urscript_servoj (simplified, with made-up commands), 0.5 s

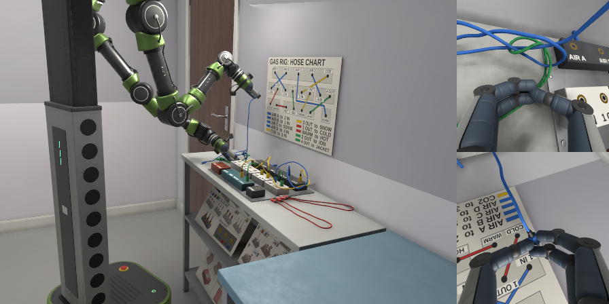R joints 6 11 124 -34 -97 -67, 621 -332 1187, 81 -4 -59, 28 90 33, 0, tips 0 -7 130, 12 13 132, -12 1 129. L joints -41 31 33 86 -42 27, 552 -289 864, 51 -52 -68, -51 -82 24, 0, tips 0 3 128, 12 -4 130, -12 -3 129. Torso joints 744. Base. Camera -721 -1387 1334, 72 65 -24, 68 -73 3
right: servoj([0.1004, 0.2000, 2.1592, -0.5996, -1.6881, -1.1757])
right: rq_move(255)
right: set_thumb([0.000, -0.007, 0.130])
right: set_index([0.012, 0.013, 0.132])
right: set_middle([-0.012, 0.001, 0.129])
left: servoj([-0.7074, 0.5375, 0.5818, 1.4969, -0.7270, 0.4702])
left: rq_move(255)
left: set_thumb([0.000, 0.003, 0.128])
left: set_index([0.012, -0.004, 0.130])
left: set_middle([-0.012, -0.003, 0.129])
set_torso([0.744])
set_base([0.000, 0.000, 0.0000])

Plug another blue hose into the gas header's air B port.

right: servoj([0.1010, 0.2705, 2.1835, -0.6076, -1.7665, -1.2307])
right: rq_move(254)
right: set_thumb([0.000, -0.002, 0.128])
right: set_index([0.012, -0.003, 0.121])
right: set_middle([-0.012, -0.001, 0.127])
left: servoj([-0.7073, 0.5397, 0.5724, 1.5063, -0.7273, 0.4590])
left: rq_move(254)
left: set_thumb([0.000, -0.002, 0.125])
left: set_index([0.012, 0.000, 0.128])
left: set_middle([-0.012, 0.000, 0.128])
set_base([0.000, 0.000, 0.0003])
